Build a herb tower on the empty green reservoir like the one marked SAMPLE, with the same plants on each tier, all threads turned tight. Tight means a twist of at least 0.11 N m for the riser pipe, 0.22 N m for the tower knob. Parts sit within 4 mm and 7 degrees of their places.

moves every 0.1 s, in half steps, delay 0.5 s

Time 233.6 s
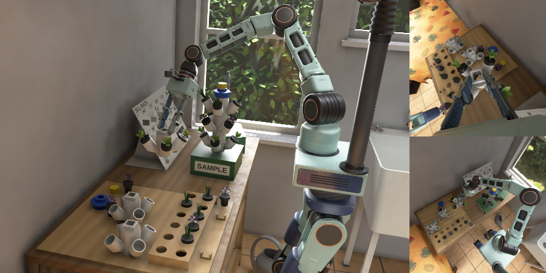C522 R472633606468582453417500556035e573543641

R519422574498538501500e542470456
R524428574500536500500
R527432577500536500500
R532436580500536500500
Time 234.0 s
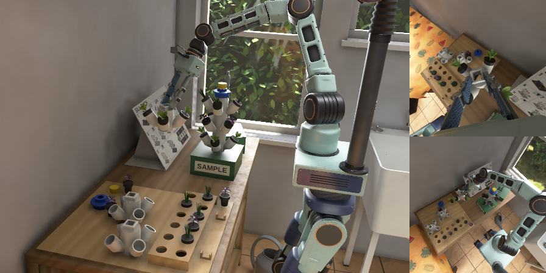C522 R473614619457583464435500576035e585532632

R538440584500538500500
R540446586500536500500
R545452588502536499500
R548460589502534499500
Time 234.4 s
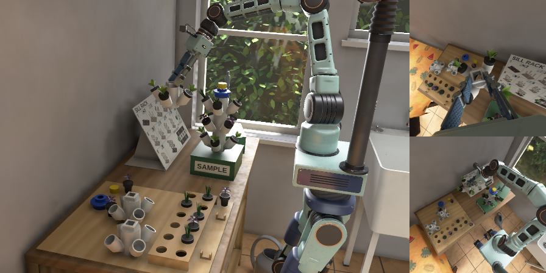C522 R478597635448582477459500591035e594525621

R552464588500534500500
R554468589500534500500
R556474588500532500500
R558478588500530500500
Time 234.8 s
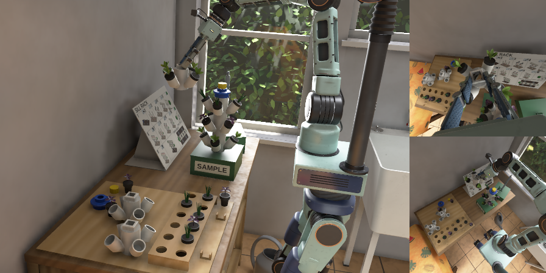C522 R485586650444582490483501599035e598521611

R561478591503532501500
R561478589503532501500e513504512
R557476586500530500500e512506521
R561476589500530500500e509506525
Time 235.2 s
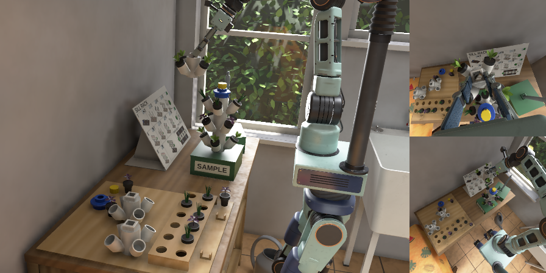C522 R497578672444583506512500599035e600520607

R560478587500532500500
R564478586500532500500
R560478581503530501500
R554482570503526501500
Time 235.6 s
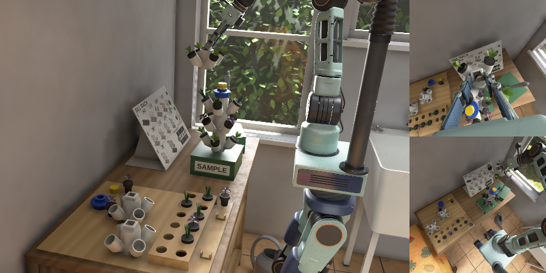C522 R510573691447583520535500594035e602520608

R543484551500520500500
R526490527500512500500
R507496508
hold
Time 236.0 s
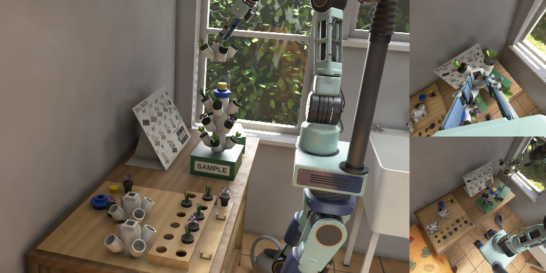C522 R524568710453583531556500583035e603522615

hold
hold
R508522516
R514546533503500501500
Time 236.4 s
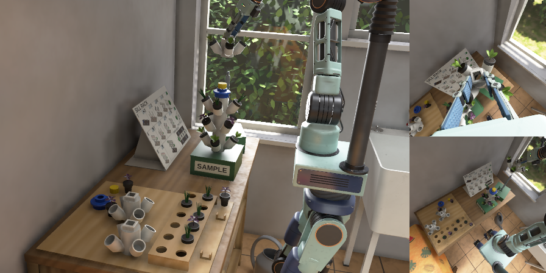C522 R532566720457583537566501575035e604523619

R515562537
R514564527
R507558514
R504552505
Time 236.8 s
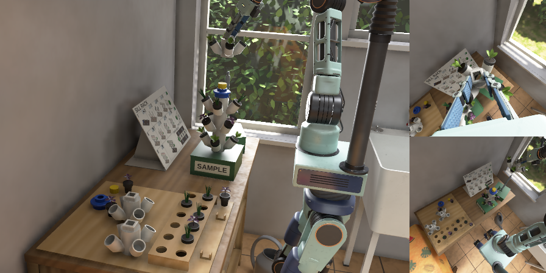C522 R532566720457583537566500575035e604523618

R503546501e510502505
R502544499
R500552500
R499562498
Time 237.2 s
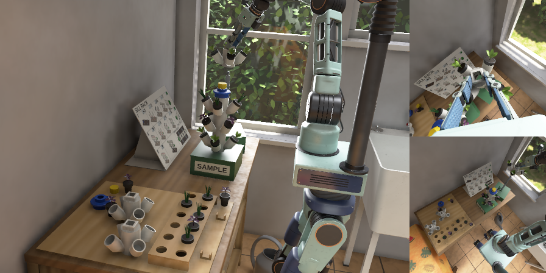C522 R535580727457582538566500575035e605525622

R499570498
R502572499
R502570499
R500574500
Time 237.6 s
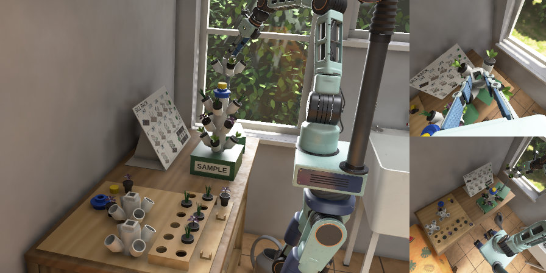C522 R535589728457582538566500575035e607525624

R500574500
R500572500
R502572499
R499572498
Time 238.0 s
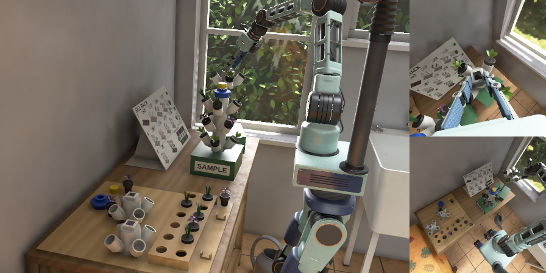C522 R535606728457582538566500575035e607527627

R499572498
R502572499
R502572499
R500572500
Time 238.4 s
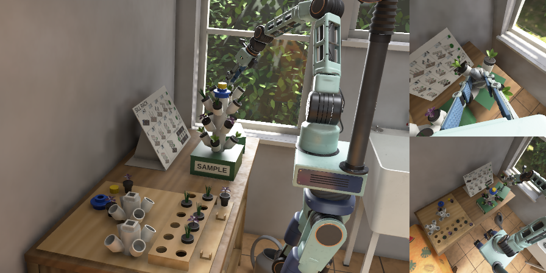C522 R535622728457582538566500575035e608530632

R500564500
R500556500
R502532499
hold
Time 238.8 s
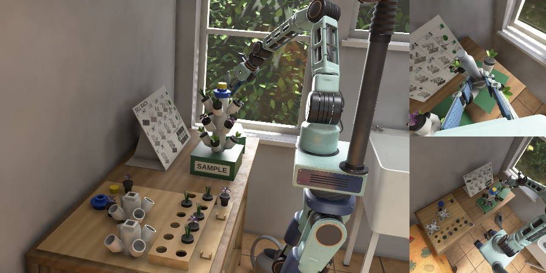C522 R535636728457582538566500576035e607534639

hold
R500498500
hold
hold
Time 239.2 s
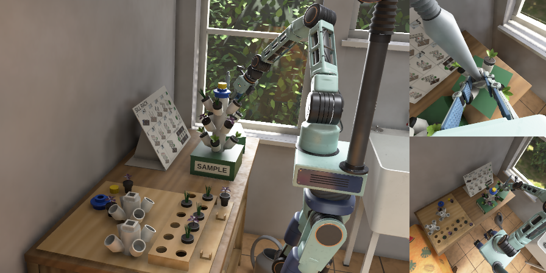C522 R535652728457582538566500575035e606540646

hold
R500500500
R500506500
R500510500
R500510500501500502500
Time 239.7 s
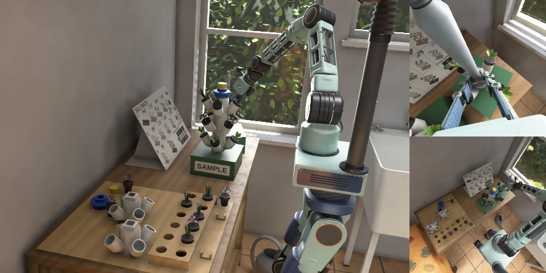C522 R535653728457582538566500575035e606540647

R500508500
R500510500
R500510500
R500510500
R500506500
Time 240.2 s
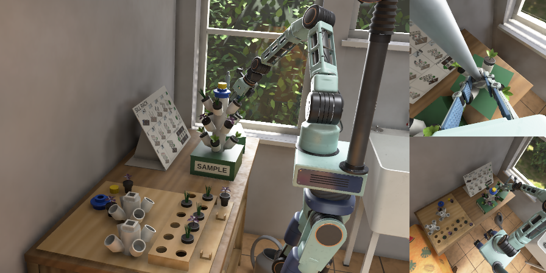C522 R535654728457582537566500576035e606541647

R500498500
hold
hold
hold
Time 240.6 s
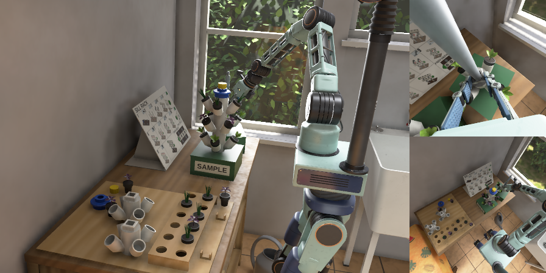C522 R535656728456582538566500575035e607542649

hold
hold
R500500500500500500519
hold
hold
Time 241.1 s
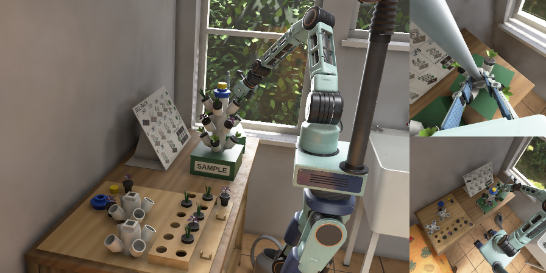C522 R535656728456582538566500575035e606542649

hold
hold
hold
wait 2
R513478489
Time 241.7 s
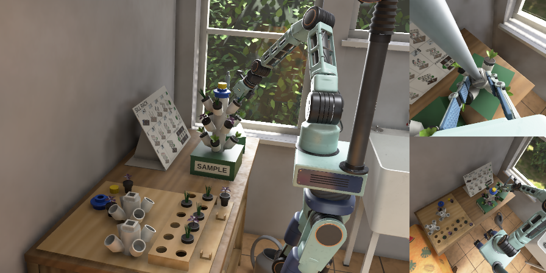C522 R535656728456582538566500575053e606542649

R524452479
R529432473501500497500
R525426474501498496500
R516414480500496494500
R511402483501496491500
R502394482502494489500
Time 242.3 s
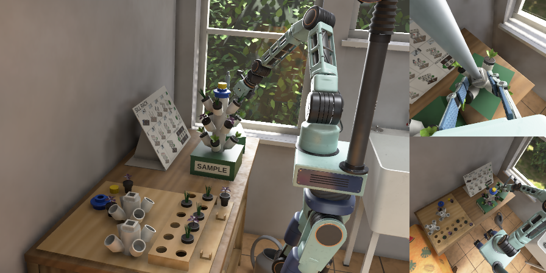C522 R536655727456582538566500575054e607541647

R491394475502492487500
R477402464500486489500
R463414447502480493500
R450430435501476497500
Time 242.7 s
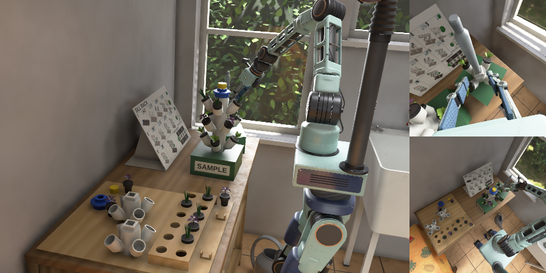C522 R541639722458583538565498576054e611531635

R440444425500474500500
R432460420498472501500
R429472417497472503500
R426482416496472506500
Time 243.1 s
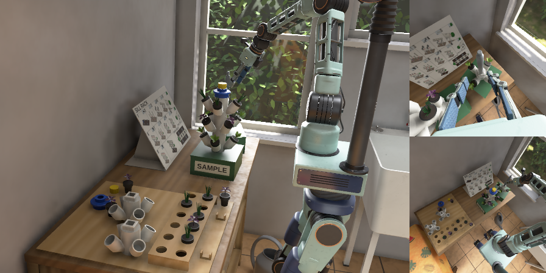C522 R540616716463585537559491580054e607524620

R427486413496470506500
R428488415496470506500
R426488416496470506500e498500501
R426492416495472504500e500502511
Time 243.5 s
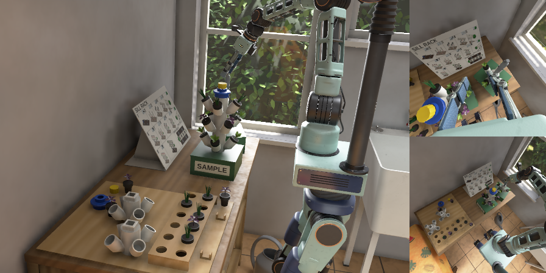C522 R527603700458586530543490590054e604520609

R429496417495472504500
R427506413495474504500
R428516415495476504500
R431530416495480504500
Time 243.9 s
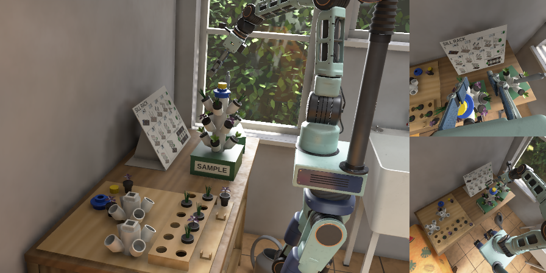C522 R511600681450585517523494597054e602519604

R435542421497482503500
R438554426499486503500
R442564431499488503500
R448574435498492501500
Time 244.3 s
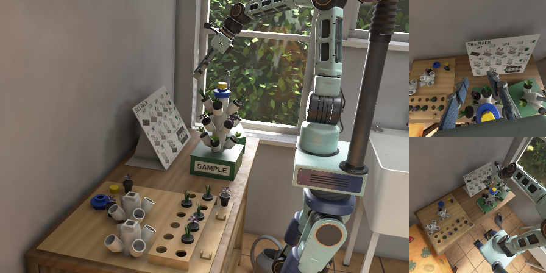C522 R496599663445584504502497600054e601520607

R454580442498496501500
R457586443
R459586449501498502500
R459588449
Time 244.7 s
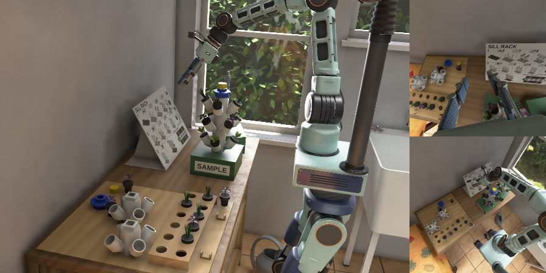C522 R481608645444583495489499599054e596522615

R460588451
R458590447500500500500
R459588449
R459588449
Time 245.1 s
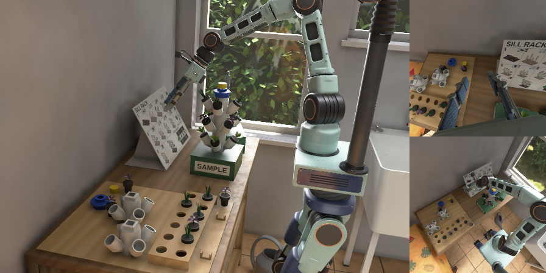C522 R470625632444582491484500599054e585527622

R459588449502498499500
R460586451
R460586451
R466574457
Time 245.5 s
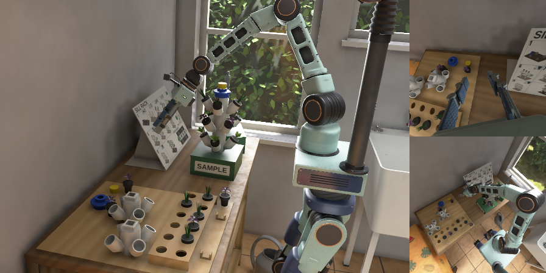C522 R461645620444582490483500599054e569533624

R474556467501500502500
R486530484
hold
hold
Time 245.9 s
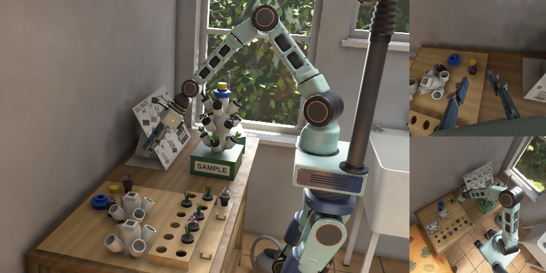C522 R452664609445583490482500598054e551542620

hold
hold
R489520498
R475538496
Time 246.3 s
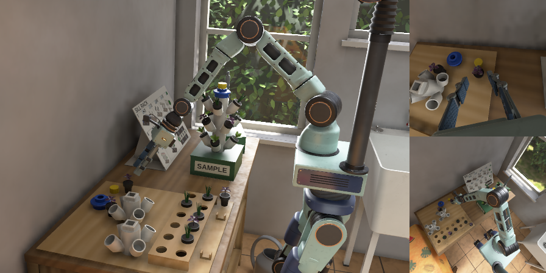C522 R446676601444582490481500598054e540551615

R468548494
R469546496
R478536497
R484524497
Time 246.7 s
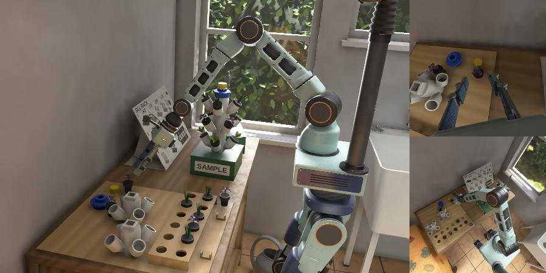C522 R446676601444582490482499598054e540551615

R491512499500500500500
hold
hold
R502500499500500500483
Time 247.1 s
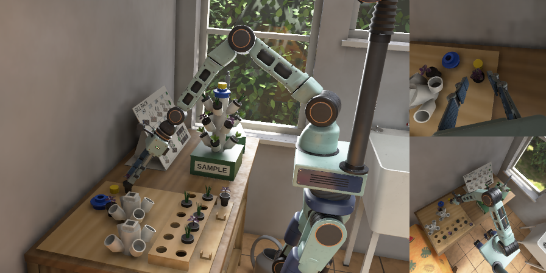C522 R440686600444582490481500598054e533559614

hold
R500500500
hold
R500500500500500500497
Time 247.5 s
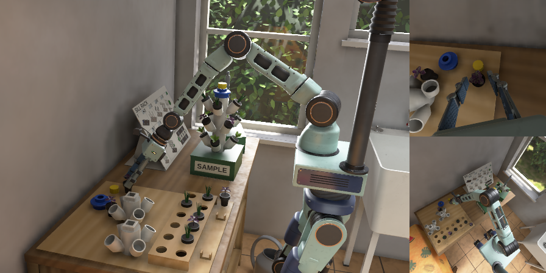C522 R437689600444582490481500598054e531563614

hold
hold
R499472496497500499500
R499446492494502496500
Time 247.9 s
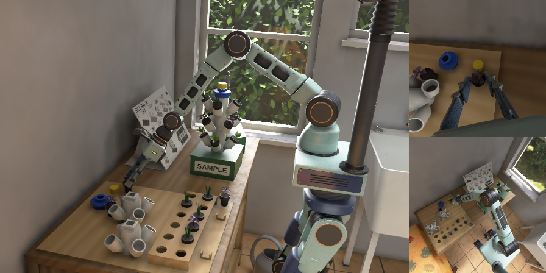C522 R438689600444582490481500598039e531563614

R497442480490506489500
R497460467483508482500
R494478458476508479500
R495488455473510478500
R497492454471510478500
R496492453470510481500
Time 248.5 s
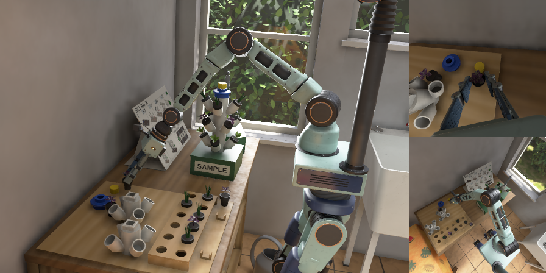C522 R437683599445583488482502598038e533559614

R498492456470510481500
R495492455471510483500
R494492460474508486500
R498494471480506490500
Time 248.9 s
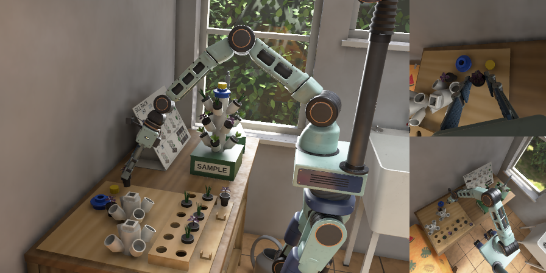C522 R437677591457588478490520598038e533559614

R499496485488504496500
hold
hold
hold
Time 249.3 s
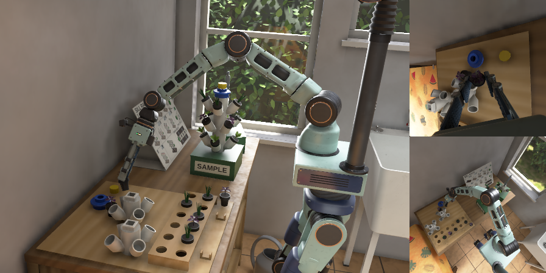C522 R436675581468587462502541591038e530565617

hold
R504514492
R509526482499500503500
R511534477
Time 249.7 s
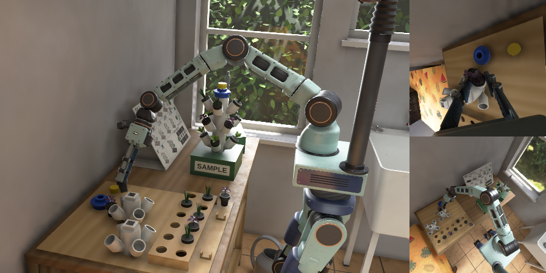C522 R436674577470584454507550586038e529568618

R511532482
R508526487
R507518489
R504508494
R501502497500500500515
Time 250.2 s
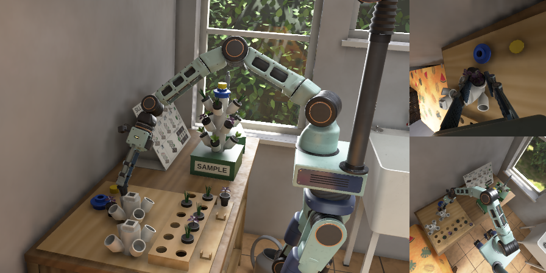C522 R437678574470583454507550586038e529569619

hold
hold
hold
hold
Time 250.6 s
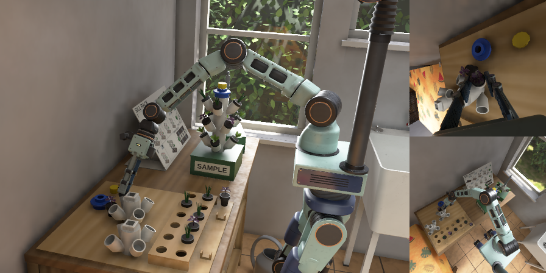C522 R438683571469583454506550586038e528571619

hold
R509478514
R521456523502500499500
R539444514506494498500
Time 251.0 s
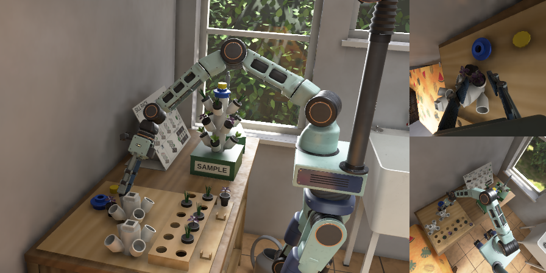C522 R438683571469583454506550586054e528571618

R555450494509484497500
R567464473514476497500
R573476455516472499500
R576484444518470498500
R579488441520468497500
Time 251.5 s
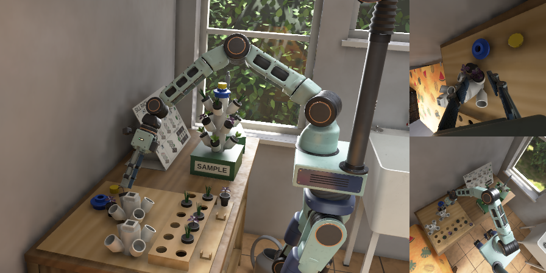C522 R442677574470584455506549587054e531567620

R579494441521468499500
R577496442520468502500
R577500442518468502500
R574504445518468504500
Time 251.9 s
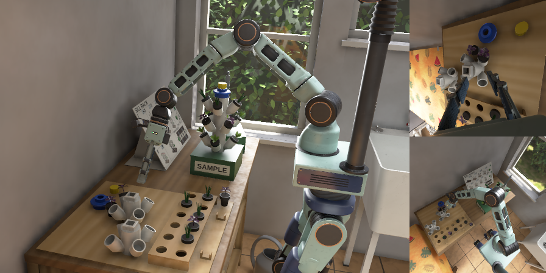C522 R456670567478589459491540591054e537554615

R573508443518468504500
R575512440519468506500
R574520445520468508500
R572524445518470509500
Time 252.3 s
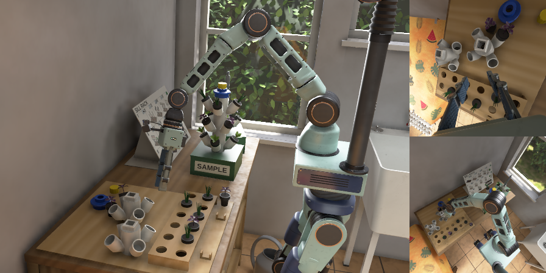C522 R473668554486594469468526591054e542544602

R560524454513474508500
R545520465510480505500
R526512483505488502500
hold
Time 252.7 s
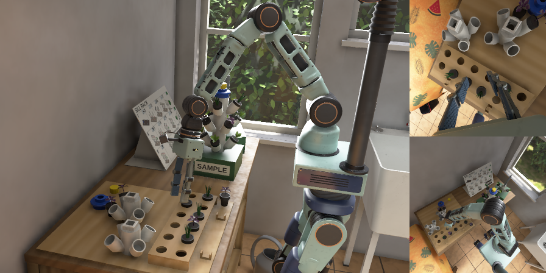C522 R489671542488597479446511584054e547537589

hold
R500500500
hold
hold
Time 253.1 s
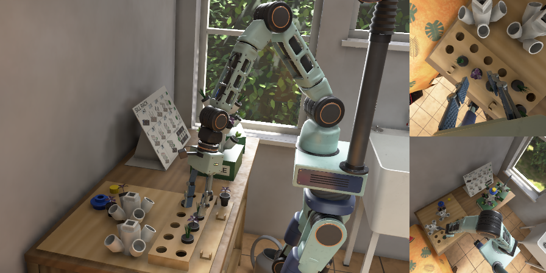C522 R501675533485598486432500573054e551535575

hold
R497520497
R494538494
R493548492
R494546494
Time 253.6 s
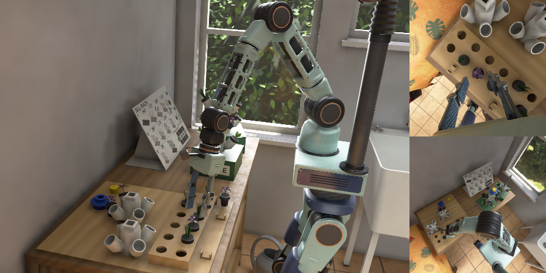C522 R501675533485598486432500573054e552535574

R494536496
R495526498
R497512499
hold
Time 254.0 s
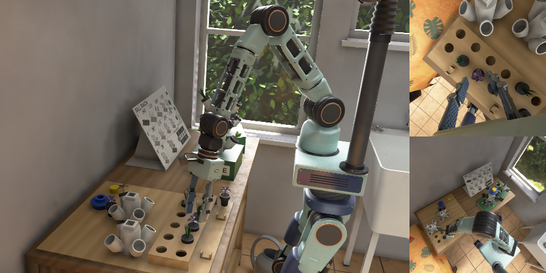C522 R501681532486598486432500573054e549538572

hold
R500500500500502500483
hold
hold
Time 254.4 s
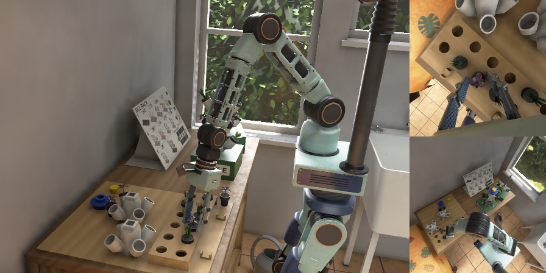C522 R500688531486598486432500573054e543543568

hold
hold
hold
R500468500500500500497
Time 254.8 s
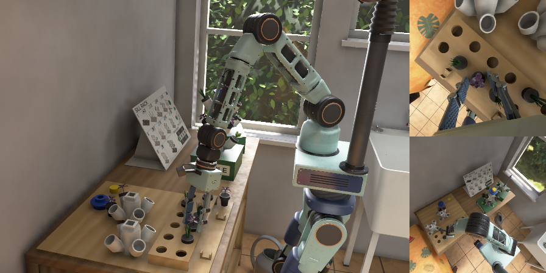C522 R500688531485598486432500573052e543543568

R497440499503498501500
R481432500510498505500
R458446502517498507500e529482479
R436468499525498510500e512504456
R422488502531498517500
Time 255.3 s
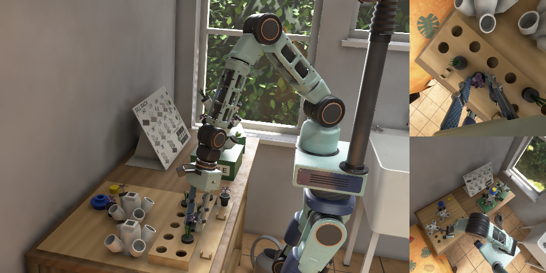C522 R499688531485598486432500574039e543543568

R418500501534498520500
R413504500534496520500
R412506503534496520500
R414506502533496522500
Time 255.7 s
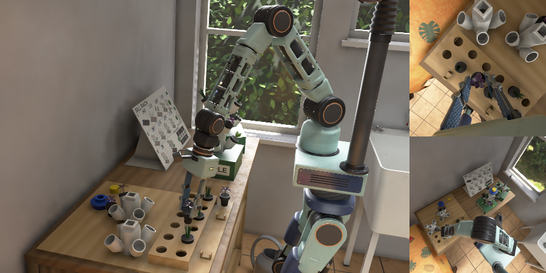C522 R493674532482598495431491572038e551537568

R426506500528496520500
R445504500522498516500
R468502500514500510500
hold
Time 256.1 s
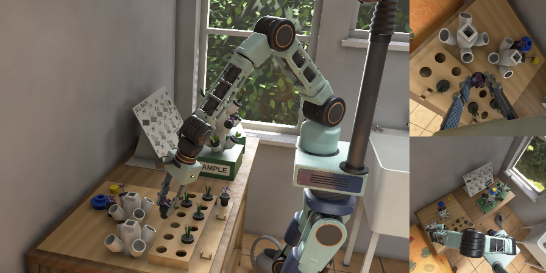C522 R475674532469593518433465565038e550544552

R498500501
hold
hold
hold
